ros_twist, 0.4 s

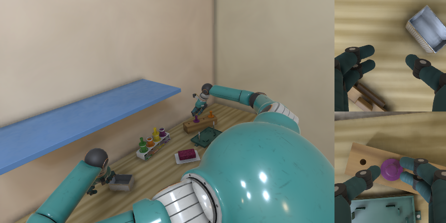R 638 -452 126, 46 -1 -89, -1 -100 1, 26, tips 0 -22 145, 12 21 147, -12 21 146. L 489 309 163, 47 2 -88, -2 -100 -3, 43, tips 0 30 145, 12 -30 147, -12 -29 147. Base. Camera -146 385 745, 72 -53 -45, -64 -76 -12

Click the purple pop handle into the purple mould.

right_twist: {linear: {x: -0.001, y: 0.000, z: -0.083}, angular: {x: 0.00, y: 0.00, z: 0.00}}
right_gripper: {position: 0.011}
right_thumb: {thumb_x: 0.000, thumb_y: 0.010, thumb_z: 0.000}
right_index: {index_x: 0.000, index_y: -0.015, index_z: -0.001}
right_middle: {middle_x: 0.000, middle_y: -0.012, middle_z: 0.000}
left_twist: {linear: {x: 0.000, y: 0.000, z: 0.000}, angular: {x: 0.00, y: 0.00, z: 0.00}}
left_gripper: {position: 0.043}
left_thumb: {thumb_x: 0.000, thumb_y: 0.000, thumb_z: 0.000}
left_index: {index_x: 0.000, index_y: 0.000, index_z: 0.000}
left_middle: {middle_x: 0.000, middle_y: 0.000, middle_z: 0.000}
cmd_vel: {linear: {x: 0.000, y: 0.000}, angular: {z: 0.000}}
